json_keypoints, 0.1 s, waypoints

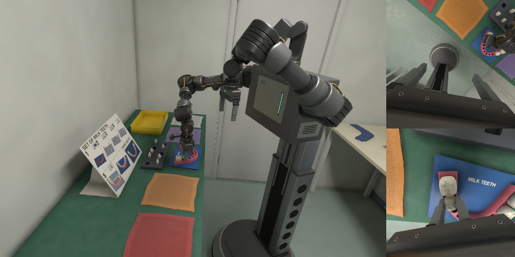R 426 -280 850, 0 -4 -100, -3 -100 4, 25. L 313 -47 1213, 0 0 -100, 0 -100 0, 110. Base. Camera 804 818 1588, -32 -85 -43, -94 33 6
{"right": {"points": [425.8, -274.9, 970.1, 426.7, -257.2, 849.3, 425.5, -302.6, 851.2]}, "left": {"points": [312.6, -46.7, 1332.6, 312.7, -111.6, 1212.6, 312.7, 18.4, 1212.6]}, "base": [0.0, 0.0, 0.000]}

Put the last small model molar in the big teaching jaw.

{"right": {"points": [425.5, -275.9, 967.4, 426.7, -247.8, 846.4, 425.0, -312.1, 848.6]}, "left": {"points": [313.3, -46.8, 1332.6, 313.3, -111.8, 1212.5, 313.2, 18.2, 1212.6]}}
